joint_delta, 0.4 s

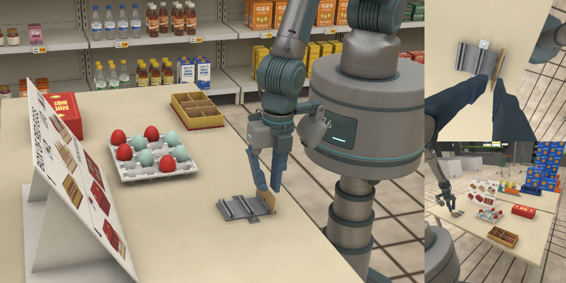R joints -15 43 109 0 28 -53, 535 131 68, 0 0 -100, -92 39 0, 16. Torso joints 256. Base. Camera 1330 829 673, -60 -67 -43, -76 65 2

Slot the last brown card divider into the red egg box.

R499526494500480501500
